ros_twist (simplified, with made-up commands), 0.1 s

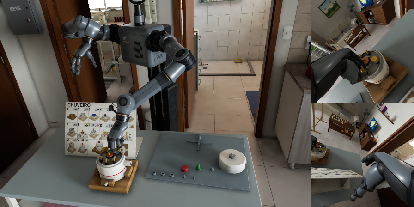R 504 24 1291, 0 0 -100, 100 0 0, 96, tips 17 -13 122, 29 106 123, 6 107 125, -18 107 121. L 631 362 1000, 0 -1 -100, -95 -30 0, 14, tips 17 -33 123, 25 -62 124, 6 -65 125, -13 -41 57. Camera 1138 1143 1717, -63 -62 -48, -67 74 -8

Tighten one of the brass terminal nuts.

right_twist: {linear: {x: 0.000, y: 0.001, z: 0.000}, angular: {x: 0.00, y: 0.00, z: 0.00}}
right_gripper: {position: 0.096}
right_thumb: {thumb_x: 0.000, thumb_y: 0.000, thumb_z: 0.000}
right_index: {index_x: 0.000, index_y: 0.000, index_z: 0.000}
right_middle: {middle_x: 0.000, middle_y: 0.000, middle_z: 0.000}
right_ring: {ring_x: 0.000, ring_y: 0.000, ring_z: 0.000}
left_twist: {linear: {x: 0.006, y: 0.003, z: -0.002}, angular: {x: 0.01, y: -0.02, z: 2.09}}
left_gripper: {position: 0.015}
left_thumb: {thumb_x: 0.000, thumb_y: 0.000, thumb_z: 0.000}
left_index: {index_x: 0.000, index_y: 0.000, index_z: 0.000}
left_middle: {middle_x: 0.000, middle_y: 0.000, middle_z: 0.000}
left_ring: {ring_x: 0.000, ring_y: 0.000, ring_z: 0.000}
